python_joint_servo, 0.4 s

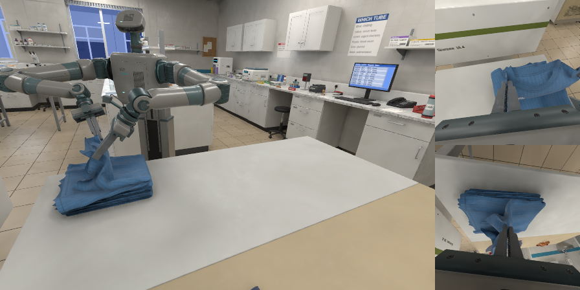R joints 84 34 -101 137 -144 58 84, 500 25 191, 41 57 -71, -62 75 24, 4. L joints 81 50 -85 98 -81 50 -15, 693 173 211, 28 -59 -76, -85 -52 9, 4. Torso joints 750. Base. Camera 1295 719 555, -91 -16 -38, -19 98 4
right.servo_j([1.461, 0.601, -1.763, 2.393, -2.511, 1.017, 1.460])
right.gripper.move(0.004)
left.servo_j([1.412, 0.881, -1.485, 1.707, -1.415, 0.876, -0.267])
left.gripper.move(0.004)
torso.move(0.750)
base.move(0.000, 0.000, 0.000)

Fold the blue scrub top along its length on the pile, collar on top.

right.servo_j([1.514, 0.499, -1.833, 2.415, -2.568, 1.066, 1.304])
right.gripper.move(0.005)
left.servo_j([1.267, 1.025, -1.389, 1.776, -1.285, 0.723, -0.491])
left.gripper.move(0.005)
